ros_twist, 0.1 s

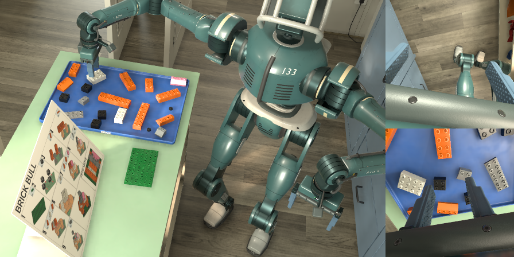R 313 -604 161, -2 0 -100, 91 42 -2, 44. L 441 329 220, 0 0 -100, 0 -100 0, 110. Base. Camera 1268 391 1335, -59 -34 -74, -56 82 8

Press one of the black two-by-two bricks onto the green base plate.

right_twist: {linear: {x: 0.000, y: -0.145, z: -0.187}, angular: {x: -0.02, y: -0.02, z: -0.51}}
right_gripper: {position: 0.044}
left_twist: {linear: {x: 0.000, y: 0.000, z: 0.000}, angular: {x: 0.00, y: 0.00, z: 0.00}}
left_gripper: {position: 0.110}
cmd_vel: {linear: {x: 0.000, y: 0.000}, angular: {z: 0.00}}
